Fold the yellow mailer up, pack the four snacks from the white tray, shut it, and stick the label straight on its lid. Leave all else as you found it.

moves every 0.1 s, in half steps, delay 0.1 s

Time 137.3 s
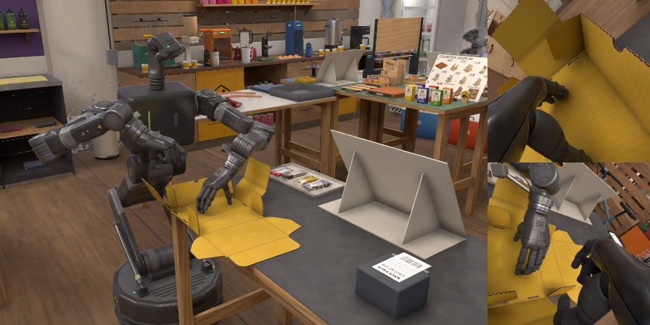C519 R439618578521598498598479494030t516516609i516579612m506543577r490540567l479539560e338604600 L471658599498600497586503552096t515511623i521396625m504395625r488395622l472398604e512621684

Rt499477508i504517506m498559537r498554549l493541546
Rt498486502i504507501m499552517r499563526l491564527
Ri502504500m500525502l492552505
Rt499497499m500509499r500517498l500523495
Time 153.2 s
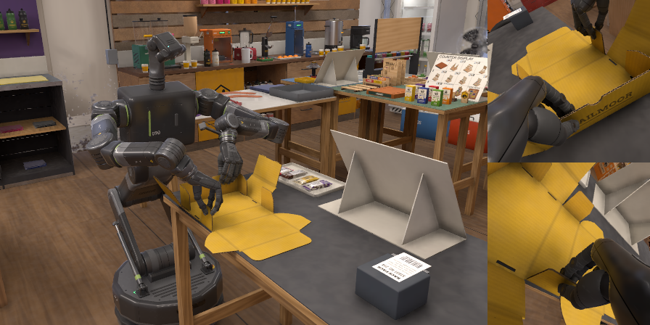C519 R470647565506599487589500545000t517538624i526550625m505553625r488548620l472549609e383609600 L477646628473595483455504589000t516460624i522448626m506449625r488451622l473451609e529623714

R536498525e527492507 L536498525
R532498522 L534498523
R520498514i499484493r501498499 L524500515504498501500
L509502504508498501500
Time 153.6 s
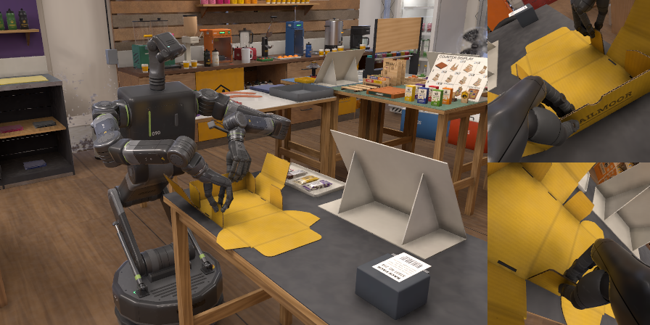C519 R477647570506599487589500546000t516539624i519550625m505553625r487548620l472549609e388608602 L484647632473595483455504589000t516460624i522448626m506449625r488451622l473451609e532622723

L501504496509500504500
L499506494507500503500
hold
hold
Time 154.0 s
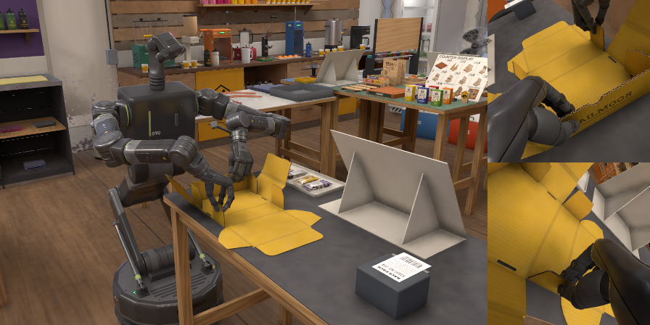C519 R478647570506599487589500545000t516537624i524548625m505552624r488547620l472549609e389607602 L485647632471595487455498589000t516460624i522448625m506449625r488451621l473451609e532621723

R487492516489496494500 L500506500
R474484530478492488500 L500508502
R466484538470494484500 L500510502
R469486543469494482500t500524490i495485493m500497499 L498512502
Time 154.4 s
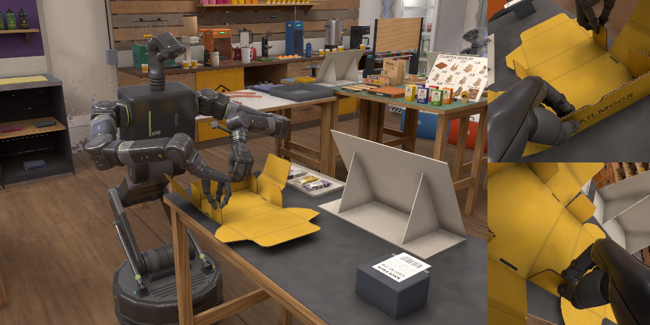C519 R475645573512597477588500548000t517537624i524549625m505551624r488546619l472549609e382609600 L485647632471595487455498589000t516461624i522449625m506449625r488451621l473451609e532621723

R471490547471494482500 L500512500
R473496548471494482500 Lt504463480i498519490m499508496l501502499
R474504550471496482500
R474512550473496483500 Lt505461479m499509495r501505498l500502499
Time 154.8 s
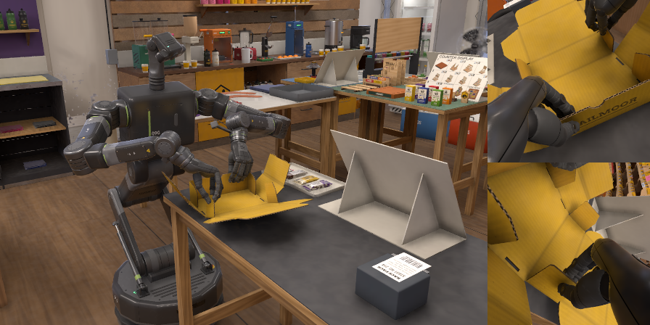C519 R470643580525586456587500550000t517539624i521551626m504552625r488546619l472549609e365613598 L485647633471595488456498590000t516462624i521451625m506450625r488451621l473451609e532622724

R474522550473496483500i498482492m500496498r500502501e442520507
R474536550474494485500t502524489i498484493m500495497r500502502
R474550550476494485500
R475560544482496488500r500503503
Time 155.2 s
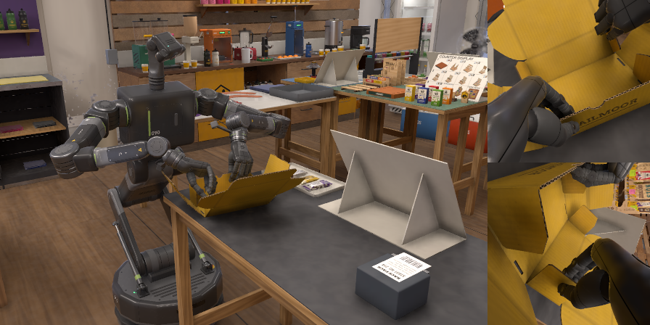C519 R466643586538568437586500552000t517538624i524551626m504551624r488545618l472549609e352617599 L485647633471595488456498590000t515462624i520451624m504450625r488450622l472450610e532621724

R484568532499496496500
R493574515516498503500
R500578500525500507500i494486494m500497498r500506505 Lt505462479i499519490r501507497l502503499
R500586492527500509500r500507505
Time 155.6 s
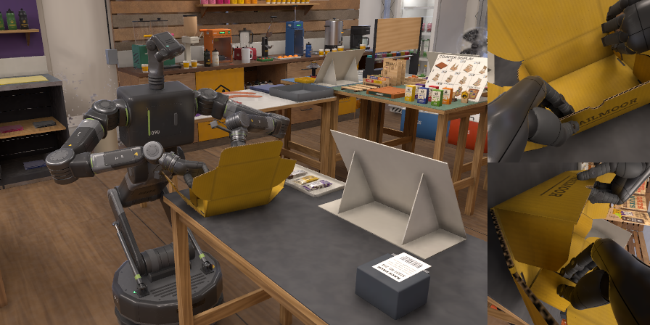C519 R465644592546558433584496554000t517536625i526550626m504550624r488545615l472549609e347623602 L485647633471595487456499590000t515462624i520450625m504450625r487450622l472450610e532622723

R501504492500500500500r500508506 L503504493502500500500
Rr500509507
hold
Rt503526489i498486494r500502501
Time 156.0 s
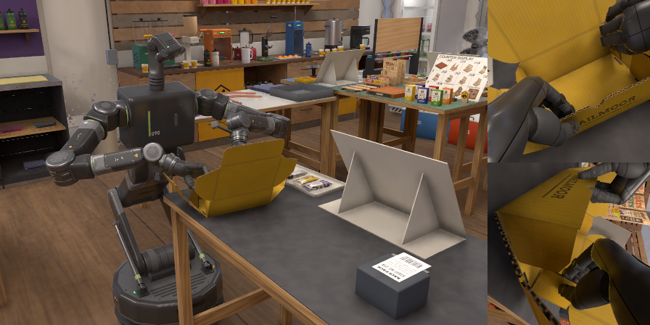C519 R465645590546557432584496554000t515538624i522550626m504551624r488553620l472549609e346624602 L485647632471595488457498590000t515462624i521450625m504450625r487451622l473451609e532622723

hold
hold
Li498521489
hold
R499502508503502505500
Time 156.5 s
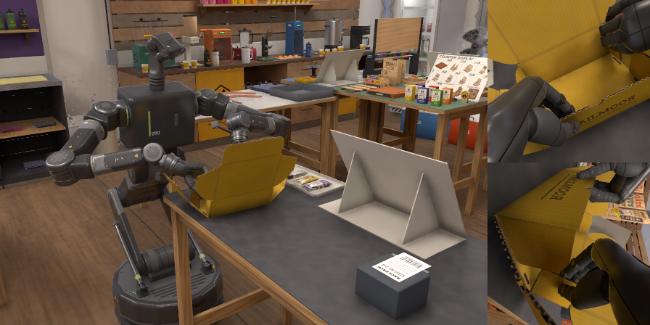C519 R465645590546558433584495554000t516537624i525550626m504551624r488554620l472549609e346624602 L485647632471595488456498590000t515462624i521450625m504450625r487451622l473451609e532621723

R494506511504508509500
R489510514506510511500t504526488
R485514515508510512500
R484516517510506510500
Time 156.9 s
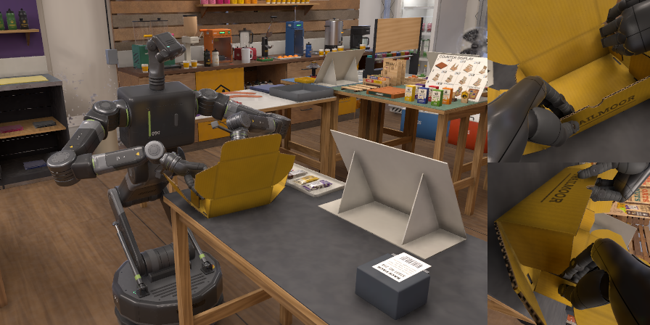C519 R464646591541561432587498550000t515538624i525550626m504550623r488553620l472549609e348624602 L485647632471595488457498590000t515462624i520450625m504450625r487451622l472451609e532621723

R484520519511502508500
R486522518509500506500t505525489i494485493
R494522511507500503500
R499520504506500501500
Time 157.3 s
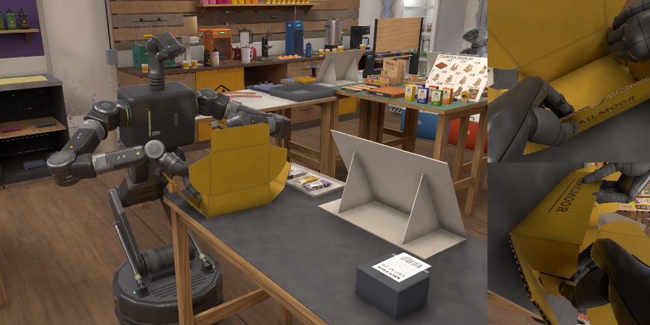C519 R461649594536567435588499547000t515539624i525551626m504551624r488553620l472549609e347624602 L485647632471595488457498590000t515462624i520450625m504450625r487451622l472451609e532621724

R500520500506500501500 L500504502500498500500m501510494r502507496l500501499
R499520496
Rt507523490i496483492m501494497
Lt504463480m497509495r501506497
